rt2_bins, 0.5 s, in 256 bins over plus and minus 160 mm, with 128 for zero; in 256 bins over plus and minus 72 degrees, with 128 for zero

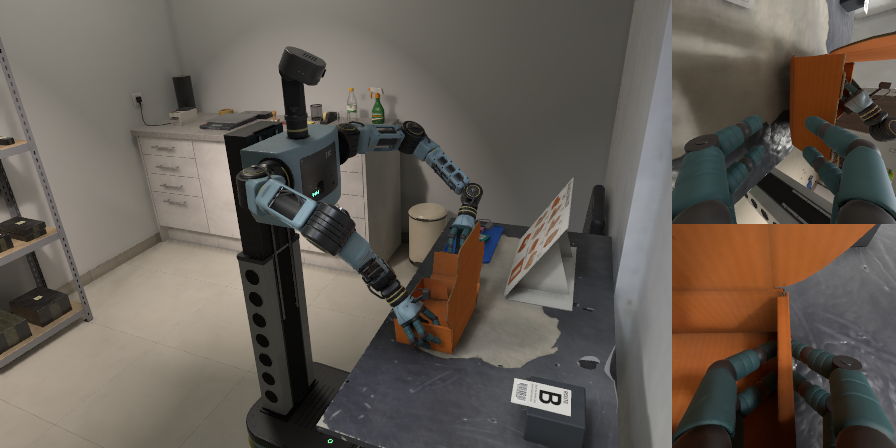R 501 -128 36, 69 -4 -73, -3 -100 3, 4, tips 18 -11 129, 19 9 129, -19 9 129, -19 -11 128. L 460 242 99, 4 -77 -64, -6 -64 77, 42, tips 19 29 131, 19 -29 131, -19 -30 131, -19 29 131. Base. Camera 829 -1134 856, -47 78 -41, 87 48 -7

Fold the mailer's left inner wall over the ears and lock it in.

0 128 128 128 128 128 128 255 128 128 128 128 128 128 128 128 128 128 128 128 126 60 121 126 130 128 160 128 128 128 128 128 128 128 128 128 128 128 128 128 128 128
